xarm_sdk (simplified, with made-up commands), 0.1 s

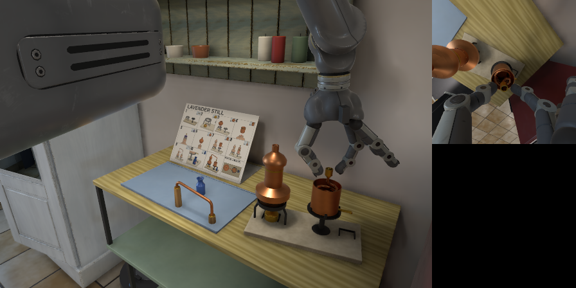R 543 -262 191, 3 -8 -100, 37 -93 8, 27, tips 0 -26 175, 30 123 158, 0 24 178, -30 122 159. Base. Camera -84 -228 484, 87 33 -38, 34 -94 -2
arm.set_servo_cartesian([543.2, -262.0, 191.1, 175.3, 0.3, 21.5])
arm.set_gripper_position(150)
arm.move_thumb(0.0, -26.2, 175.5)
arm.move_index(30.3, 123.0, 158.4)
arm.move_middle(0.0, 24.0, 177.9)
arm.move_ring(-30.3, 122.1, 159.2)
base.move(0.0, 0.0, 0.0)

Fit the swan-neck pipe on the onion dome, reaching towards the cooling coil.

arm.set_servo_cartesian([543.6, -261.4, 214.7, 175.5, 0.3, 22.5])
arm.set_gripper_position(152)
arm.move_thumb(0.0, -26.1, 175.4)
arm.move_index(30.3, 124.1, 157.2)
arm.move_middle(0.0, 24.2, 177.8)
arm.move_ring(-30.3, 124.3, 157.3)
